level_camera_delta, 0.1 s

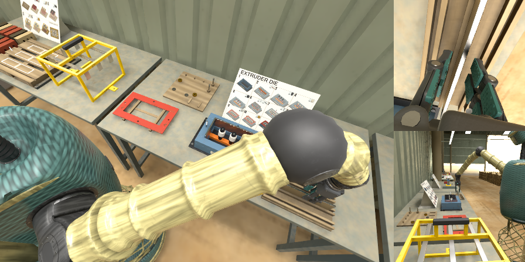R 533 773 223, -1 100 0, -44 0 -90, 34. Base. Camera 863, 4 82 57, 100 -5 0

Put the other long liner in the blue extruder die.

R499509500500500499500 B500500500
